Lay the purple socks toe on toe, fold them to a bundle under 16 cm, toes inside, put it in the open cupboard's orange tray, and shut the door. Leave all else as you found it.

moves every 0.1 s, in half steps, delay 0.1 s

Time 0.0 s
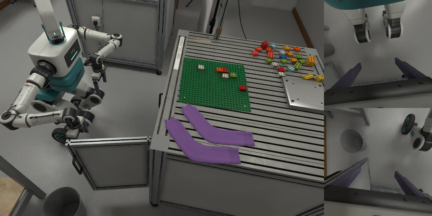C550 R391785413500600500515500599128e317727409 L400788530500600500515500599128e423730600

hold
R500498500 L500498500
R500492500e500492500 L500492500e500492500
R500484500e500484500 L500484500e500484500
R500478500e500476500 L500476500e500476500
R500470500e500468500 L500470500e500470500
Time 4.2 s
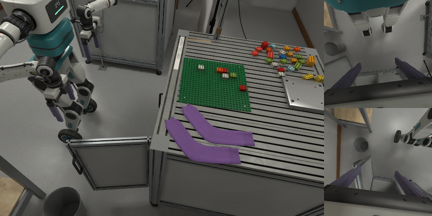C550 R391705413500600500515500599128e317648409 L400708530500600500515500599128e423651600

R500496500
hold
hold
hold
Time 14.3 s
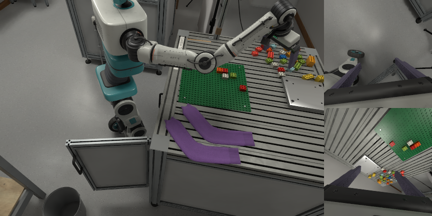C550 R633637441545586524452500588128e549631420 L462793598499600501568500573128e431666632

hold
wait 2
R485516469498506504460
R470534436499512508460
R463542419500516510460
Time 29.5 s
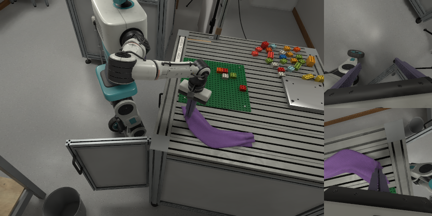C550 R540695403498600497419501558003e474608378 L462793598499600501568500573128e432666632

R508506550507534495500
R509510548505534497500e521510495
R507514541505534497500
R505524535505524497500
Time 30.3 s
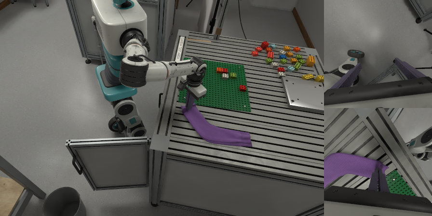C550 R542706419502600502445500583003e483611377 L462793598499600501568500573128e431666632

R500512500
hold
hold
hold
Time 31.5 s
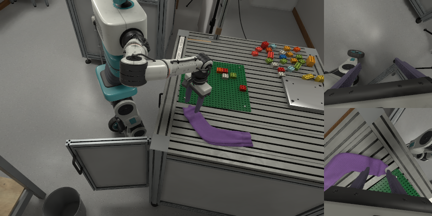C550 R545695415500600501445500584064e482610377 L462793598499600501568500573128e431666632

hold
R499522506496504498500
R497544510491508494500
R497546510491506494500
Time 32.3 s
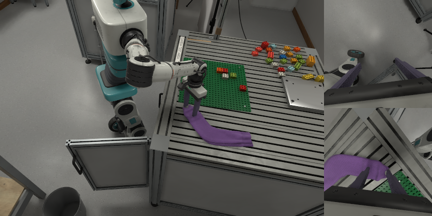C550 R544707416503600494449507586064e487611377 L462793598499600501568500573128e431666632

R500512500500500500490
R500512500500500500490
R499512498500500500490
R499512498499500498490
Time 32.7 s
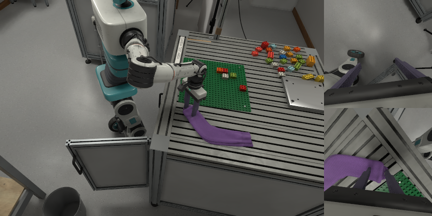C550 R544707417503600494449506586053e488611377 L462793599500600501568500573128e432666632

R500510497499500498490
R500510497499500498490
R502510496499500498490
R500510497498500501490
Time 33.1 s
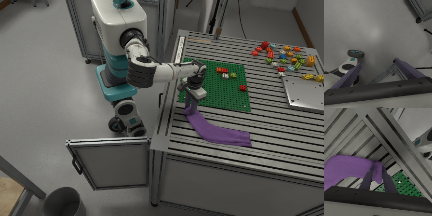C550 R544708417504600494449507586025e487611377 L462793598499600501568500573128e432666632

R500510497498500501490
R500510497500500500490
R499510498500500500492
R499510498500500500492
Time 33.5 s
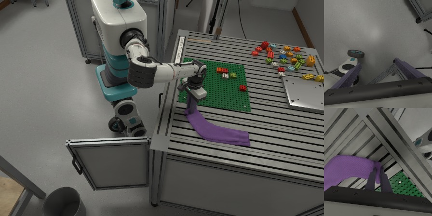C550 R544708416504600494449508586008e488611377 L462793598500600501568500573128e432666632

R497506500
R499484496
R503458490
R505444489
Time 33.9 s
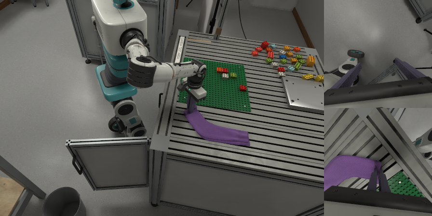C550 R544705416504600494449507586007e485610377 L462793598499600501568500573128e431666632

R504450492
R504472495
R502492499
R500498500
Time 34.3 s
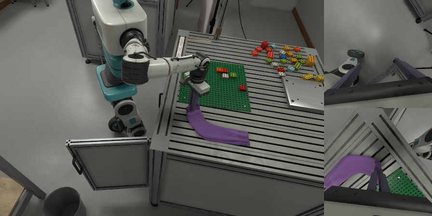C550 R545696414504600494449507586007e483609378 L462793598499600501568500573128e431666632

hold
hold
hold
R509486489506494505500
R517470476514488512500
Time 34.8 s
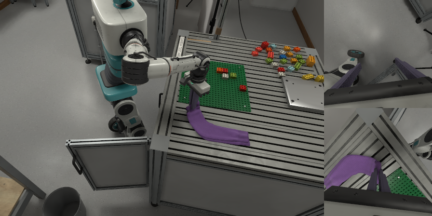C550 R546695413502600496448505585007e483609378 L462793598499600501568500573128e431666632

R525468466518482515500
R531476454519478516500
R537490445517476517500
R539504444516476516500
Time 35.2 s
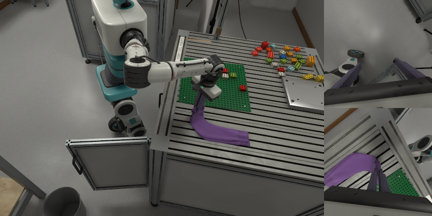C550 R551689405491599508437488577007e488614376 L462793598499600501568500573128e431666632

R533518450512478511500
R527528459510482508500
R522536465507486507500
R518544473507488507500
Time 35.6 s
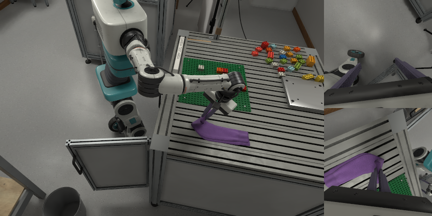C550 R559695394480596517427474563007e498622376 L462793598499600501568500573128e431666632

R510546486505490504500
R504542495501494502525
R500526497
R502512499
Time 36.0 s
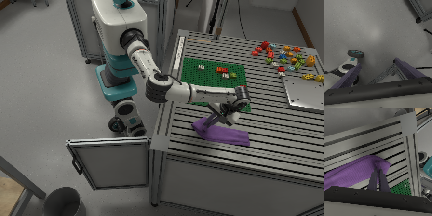C550 R560703392476595518425470559007e502627376 L462793598499600501568500573128e431666632

hold
R500500500
hold
R502494499500500500526
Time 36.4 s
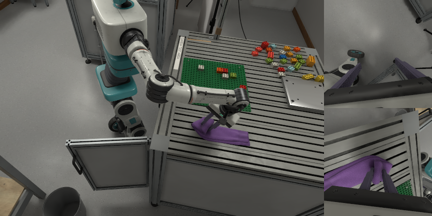C550 R560704392477596518425470559032e502626376 L462793598499600501568500573128e431666632

R511472492499502498500
R523448484498502497500
R540446480495496493500
R556460478494486492500
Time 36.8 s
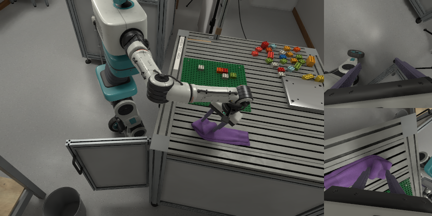C550 R564696389479596517425473560058e505629377 L462793598499600501568500573128e431666632

R567480477493478490500
R573496478495470489500
R577502481494468487500
R578504482494468487500
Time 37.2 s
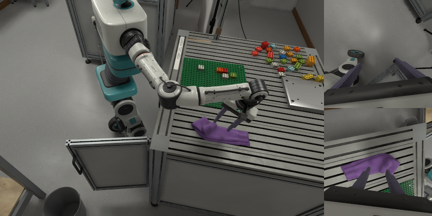C550 R579692385484598510413481546058e519644383 L462793598499600501568500573128e431666632

R578504482494466487500
R576504483492468486500
R569502484492472489500
R556500485493476490500
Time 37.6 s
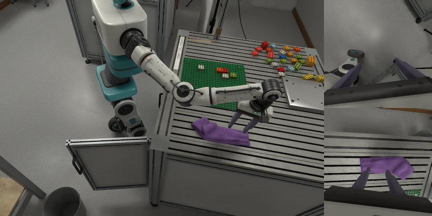C550 R596692381492600504403491524058e533647394 L462793598499600501568500573128e431666632

R533500492495486493500
R511500495495494496500
R503500498
hold
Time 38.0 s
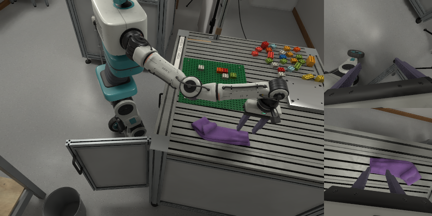C550 R601692380495600501401495515058e535647397 L462793598499600501568500573128e431666632

hold
hold
R505526497
R508552494
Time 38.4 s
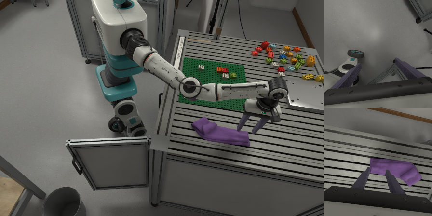C550 R602695379495600500401495515058e535647397 L462793598499600501568500573128e431666632

R508556494
R506548498
R503540500
R502532499500500500460
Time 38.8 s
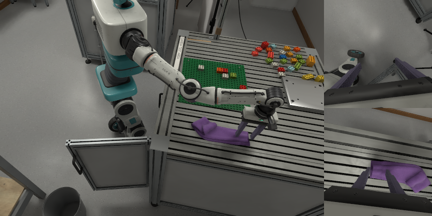C550 R603705379495600500401495515058e535651397 L462793598499600501568500573128e431666632

R502520499500500500460
R500510500500500500460
hold
R500510500501500502490
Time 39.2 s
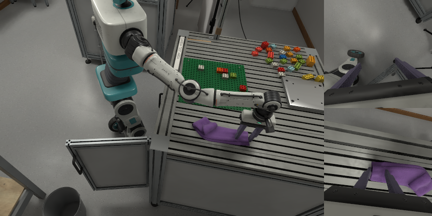C550 R603708379496600500401496516020e535652397 L462793599500600501568500573128e431666632

R500510500501500502490
R502510499500500500491
R502508499500500500490
R500508500500500500490
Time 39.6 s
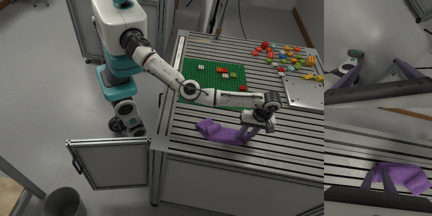C550 R603708379495600501401495516031e535652398 L462793599499600501568500573128e432666632

R500508500500500500490
R502510499500500500493
R502510499500500500495
R502508499498500501490
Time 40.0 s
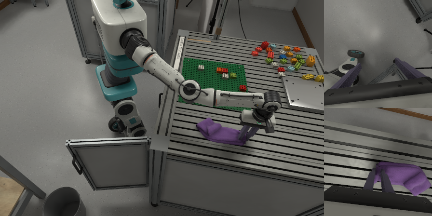C550 R603708379495600501401495516018e535652397 L462793598499600501568500573128e432666632

R502510499500500500495
R499506498
R490484500500500500494
R480458502498500501494
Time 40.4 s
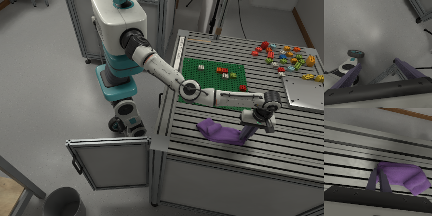C550 R603707379495600501401495516011e534652396 L462793598499600501568500573128e431666632

R475444503
R479448505e485482481
R488470501e490486490
Re496496498
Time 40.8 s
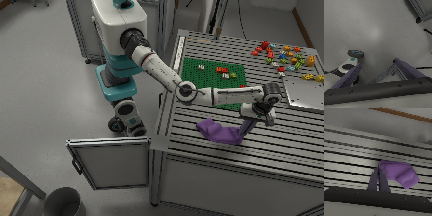C550 R598696379495600500401496516006e530648392 L462793599499600501568500573128e431666632

hold
hold
hold
hold
R480486507497508492500
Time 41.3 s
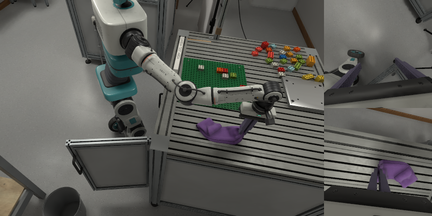C550 R598696379495600500401495516006e530649392 L462793598499600501568500573128e431666632

R460468513494516485500
R445460519492518481500
R441462527492518481500e387378443
R440476532491520480500
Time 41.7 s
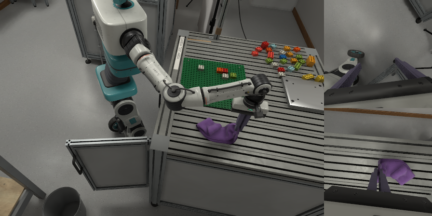C550 R588689383508599492404510528006e509632378 L462793598499600501568500573128e431666632

R442492528492524479500
R441506524492526479500
R443512523491524477500
R449516521492520479500
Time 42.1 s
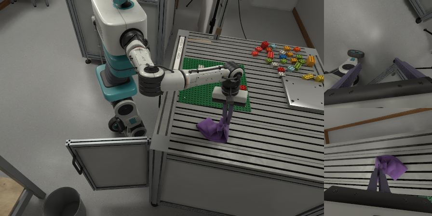C550 R577689388521596483413527541006e489614376 L462793598499600501568500573128e431666632

R457522518495518482500
R464528515496516483500
R469532515497514485500
R472532512498512487490
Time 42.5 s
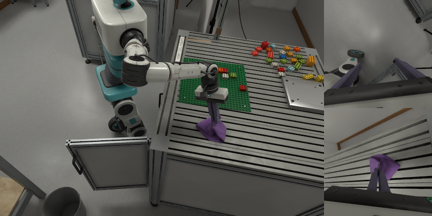C550 R567694392533591474424542550006e481609378 L462793598499600501568500573128e431666632

R477530509496510488522
R487520506497506492500
R495510503
hold
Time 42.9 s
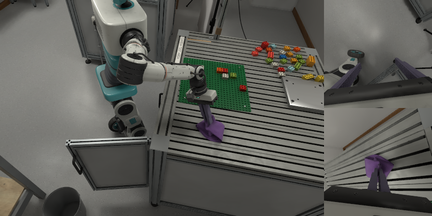C550 R563699394538588470431548554005e480608378 L462793598499600501568500573128e431666632

hold
hold
R498498501
R489478508
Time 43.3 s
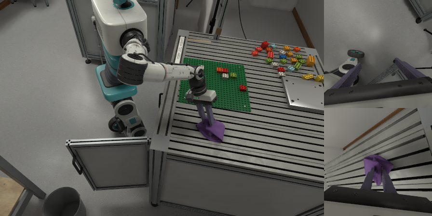C550 R563700394538588470431548554028e480608378 L462793598499600501568500573128e431666632

R478456518500500500540
R477448519502496506540
R484450511505488514540
R493456505507484520534
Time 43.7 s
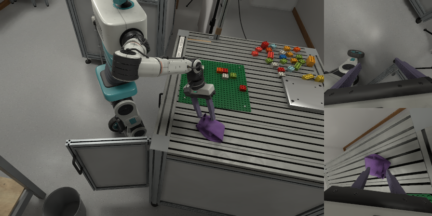C550 R559690397536589472428545552078e473604380 L462793598499600501568500573128e431666632

R497462502509482523500
R500468503508482521500
R501474502507484517500
R500486500
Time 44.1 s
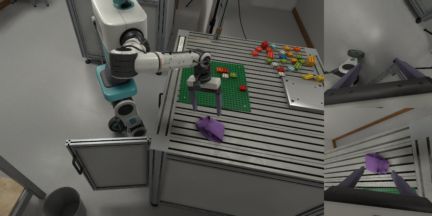C550 R558682398524595482415530544102e475605379 L462793598499600501568500573128e431666632

R500498500501498502500
hold
R500500500
Re502508496
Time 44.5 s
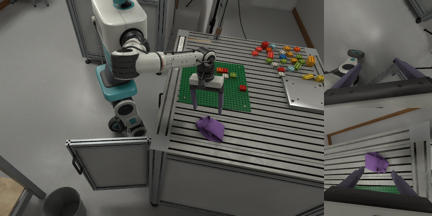C550 R558681398522596483413527542102e475605379 L462793598499600501568500573128e431666632

R499500498e504526488
Re503544481
Re510552479
Re509554481
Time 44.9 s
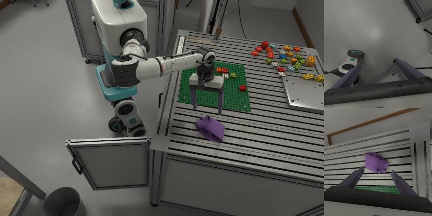C550 R558681398522596484414527542102e476612376 L462793598499600501568500573128e432666632

R500500500498500501500e513560481
Re514552485
Re511550488
Re513546491
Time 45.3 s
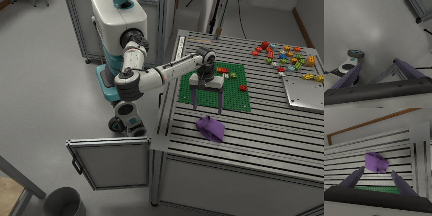C550 R558681398522596483413527542102e478625372 L462793598499600501568500573128e431666632

Re513540494
Re509530496
hold
hold
